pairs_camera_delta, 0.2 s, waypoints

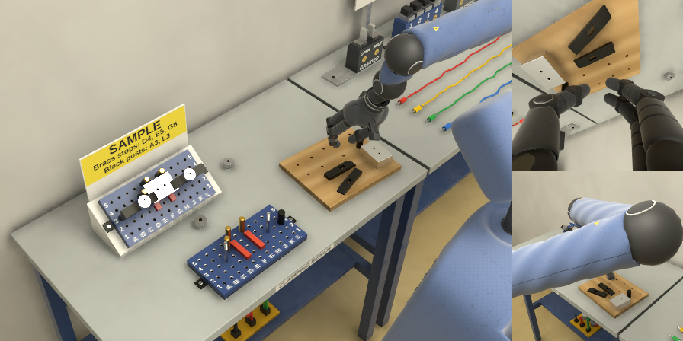R 233 -86 1782, -27 43 86, -96 -2 -29, 25, tips 0 -24 177, 15 23 178, -15 23 178. Base. Camera 2155, 1 -72 -70

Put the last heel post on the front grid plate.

position x=+36 y=-27 z=+38 rotation rx=-6.6 ry=+2.7 rz=-6.4 grip=+1 thumb thumb_x=+0 thumb_y=+0 thumb_z=+0 index index_x=+0 index_y=+0 index_z=+0 middle middle_x=+0 middle_y=+0 middle_z=+0 | base forward=+0 left=+0 turn_left=+0.0
